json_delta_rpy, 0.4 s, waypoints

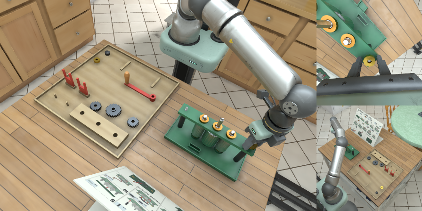R 490 475 146, 0 0 -100, -77 64 0, 38. Base. Camera 924 331 718, -54 -25 -81, -54 84 10

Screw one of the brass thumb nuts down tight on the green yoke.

{"arm": {"rotation": {"roll": 0.0, "pitch": 0.0, "yaw": -1.3}, "grip": 0.00}}
